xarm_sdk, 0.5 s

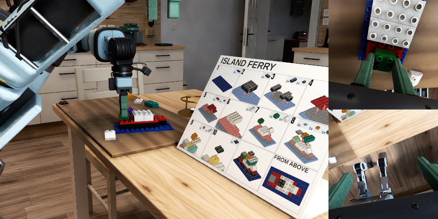R 419 -199 371, 0 0 -100, 0 -100 0, 110. L 426 186 71, 0 0 -100, -13 -99 0, 30. Base. Camera 190 -823 341, 34 91 -25, 94 -35 0
right.set_servo_cartesian([419.1, -198.7, 370.9, -180.0, 0.0, 0.0])
right.set_gripper_position(850)
left.set_servo_cartesian([425.6, 186.2, 70.6, 180.0, 0.0, -7.6])
left.set_gripper_position(235)
base.move(0.0, 0.0, 0.0)

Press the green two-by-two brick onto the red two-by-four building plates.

right.set_servo_cartesian([419.4, -198.5, 370.7, -180.0, 0.0, 0.0])
left.set_servo_cartesian([421.6, 186.9, 63.9, 180.0, 0.0, -7.1])
left.set_gripper_position(150)
base.move(-0.1, 0.0, 0.0)
